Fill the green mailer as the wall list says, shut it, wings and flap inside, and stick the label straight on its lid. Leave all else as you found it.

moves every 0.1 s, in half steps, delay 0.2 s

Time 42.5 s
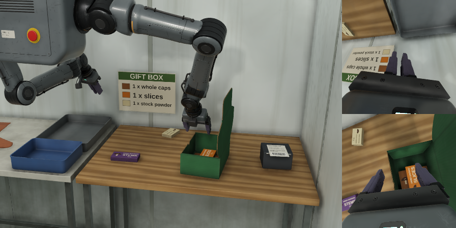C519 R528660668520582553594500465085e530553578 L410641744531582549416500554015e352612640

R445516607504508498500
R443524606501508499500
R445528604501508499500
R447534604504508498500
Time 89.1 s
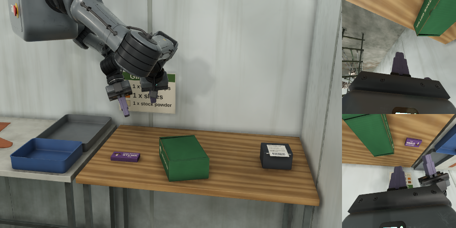C519 R484612618494582557402506481000e480548505 L459630624532579448595474520000e400569727

B503503504
B510511512
B516520520
B517521522
B512514515
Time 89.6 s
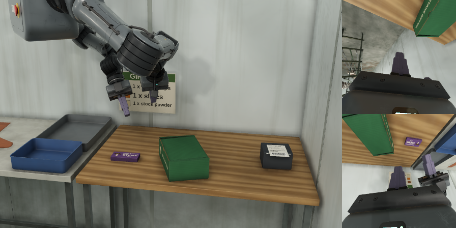C519 R485613624492582557403506478000e485548513 L459630629534579449594474522000e397569733

hold
hold
hold
hold
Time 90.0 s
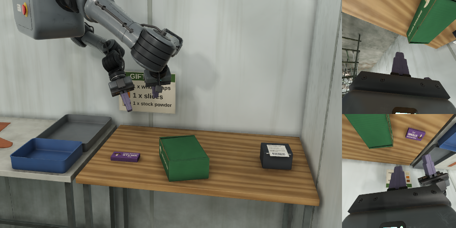C519 R486613635490582557403506475000e489548521 L460630638535579450593474526000e395569738

hold
hold
hold
R500506500e500506500 L500506500e500506500
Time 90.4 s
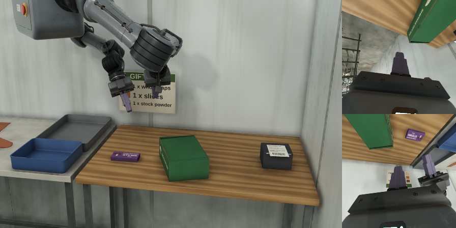C519 R485613634490582557403506475000e488548520 L460630638535579450593474526000e395569737

R500516500e500516500 L500516500e500516500
R500526500e500528500 L499526499e500528500
R500536500e500536500 L500536500e500536500
R500544500e500542500 L500544500e499542499
R500552500e497546500 L500552500e497544497
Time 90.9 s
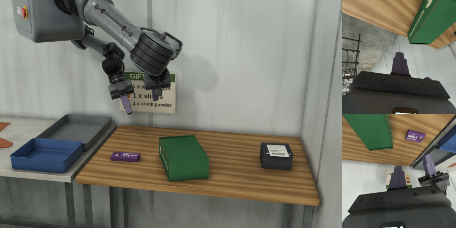C519 R485617634490582557403506475000e488554520 L460635638535579450593474526000e395574737

R500548500e497542500 L500546500e499542499
R500540500e500538500 L500540500e500540500
R501536499e500538500 L500538500e500540500
R500540500e500540500 L500540500e500540500
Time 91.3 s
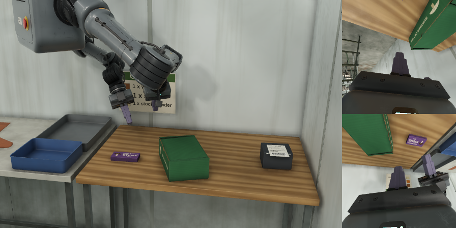C519 R485628634490582557403506475000e488563521 L460645638535579450593474526000e394584737

R500538500e500538500 L500538500e500538500
R500538500e500538500 L500540500e500538500
R500538500e500538500 L500538500e500538500
R500538500e500538500 L500536500e500538500
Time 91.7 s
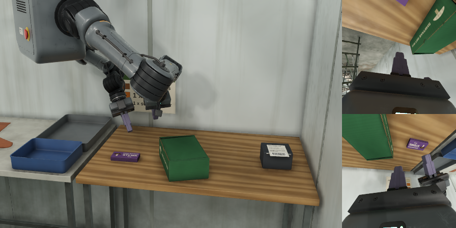C519 R485636634490582557403506475000e488572521 L460654638535579450593474526000e394592737

R500538500e500538500 L500538500e500538500
R500538500e500538500 L500538500e500538500
R500538500e500538500 L500538500e500538500
R500534500e500536500 L500534500e501538501
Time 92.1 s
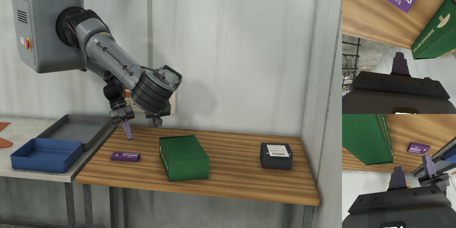C519 R485645634490582557403506475000e488581521 L460663638535579450593474526000e394601737

R500538500e500538500 L500538500e500540500
R500540500e500540500 L500540500e500540500
R500540500e500540500 L500540500e500540500
R500540500e500540500 L500540500e500540500
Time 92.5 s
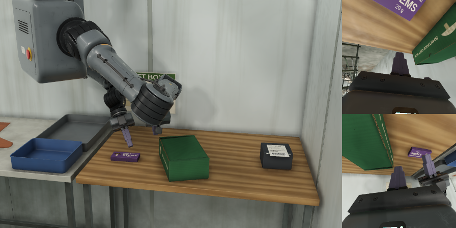C519 R485654634490582557403506475000e488589521 L460671638535579450593474526000e394610737

R500538500e500540500 L500540500e500540500
R500534500e503538500 L500534500e501538501
R500526500e503532500 L500524500e504532504
R500514500e503520500 L500514500e503520503
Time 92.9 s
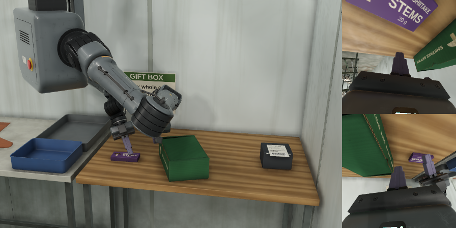C519 R485662634490582557403506475000e488598521 L460680638535579450593474526000e395619737

R500504500
hold
hold
hold
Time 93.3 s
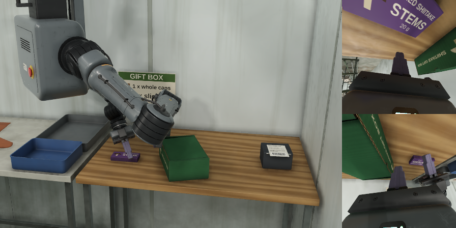C519 R485665634490582557403506475000e489600520 L460682638535579450593474526000e395621737

hold
R521494498503498494540
R545486495504494487540
R573476492506490479540
R599472491509488470540
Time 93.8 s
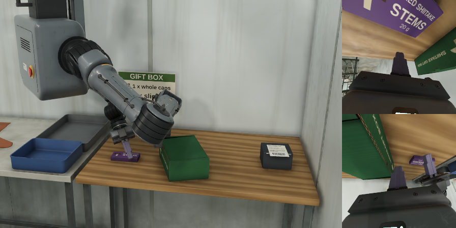C519 R488664634492581558404509474000e489598520 L460683638535579450593474526000e395621737

R616474490509486464537
R624478490508486461500
R628486488508486461500
R630496486507486460500
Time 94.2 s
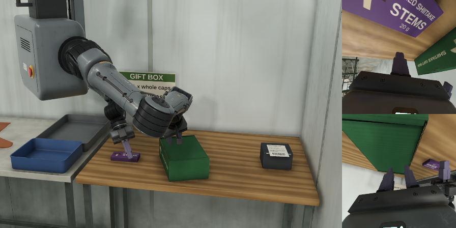C519 R511658632505578562412533466044e489592517 L460683638535579450593474526000e395621737

R630504486504486457500
R628510488504486457500
R627514487503488459500
R628518485501490457500
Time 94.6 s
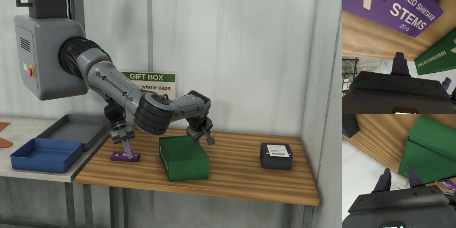C519 R540657629520571567431559459046e490594518 L460683638535579450593474526000e395621737

R627520487498490458500
R625522488497490456500
R627520487497492456500
R624518487496494458500
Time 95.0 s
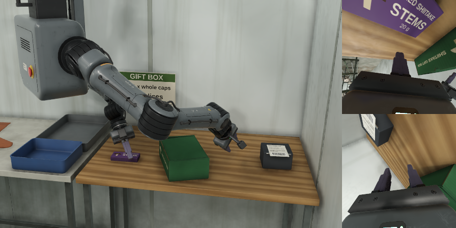C519 R569661626536562570457577454046e493601526 L460683638535579450593474526000e395621737

R616514487494494462500
R602510490493496466500
R576506494495498473500
R549504497497498483500
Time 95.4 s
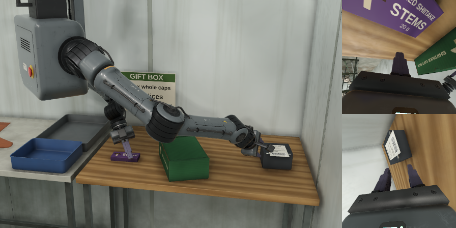C519 R595665623549551571485585449046e499606539 L460683638535579450593474526000e395621737

R524504498498500490500
hold
hold
hold
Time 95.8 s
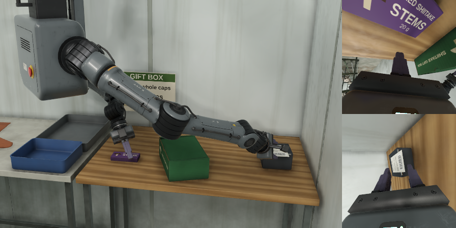C519 R605665622554546570496585447046e501606544 L460683638535579450593474526000e395621737

R513510515
R525520532500500503500
R527522541 L500500503
R527522536
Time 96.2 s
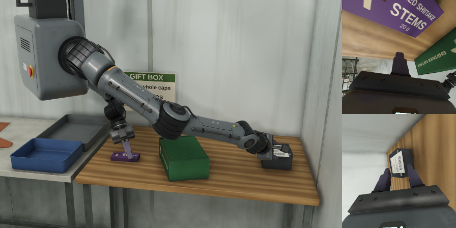C519 R606667624554547570495585447046e503607551 L460683637535579450593474526000e395621737

R522520526
R518516522500502500460
R510510515500502500460
R505504507500500500460
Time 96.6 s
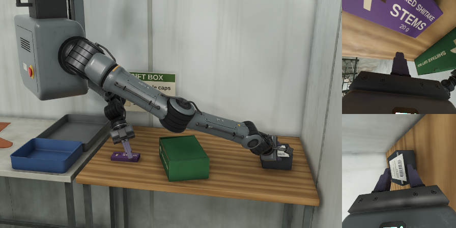C519 R612671631553547570495585447046e507607566 L460683638535579450593474526000e395621737

hold
hold
R500502500500500500461
hold
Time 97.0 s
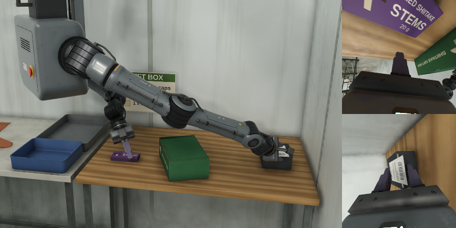C519 R613672633554547570495585448032e507606569 L460683638535579450593474526000e395621737

hold
hold
R499504499
hold
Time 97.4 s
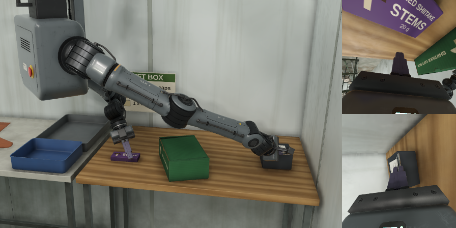C519 R613672633554546571495585448002e507606569 L460683638535579450593474526000e395621737

hold
R499490499
R499472499
R500458500
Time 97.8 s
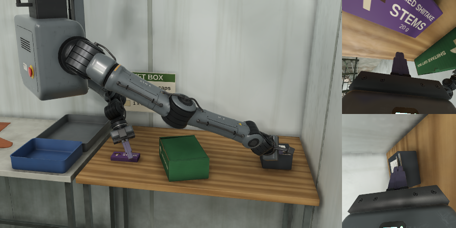C519 R613671633554546571495585448000e507606567 L460683638535579450593474526000e395621737

R500450500
R500436500
R500428497
R500436497
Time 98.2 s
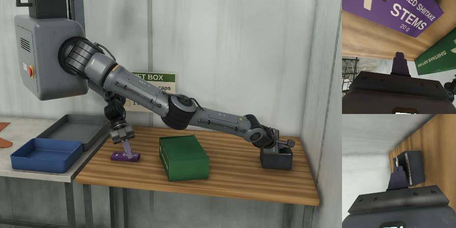C519 R613661633554547570494585448000e507603558 L460683638535579450593474526000e395621737

R501450499
R500474500
hold
hold
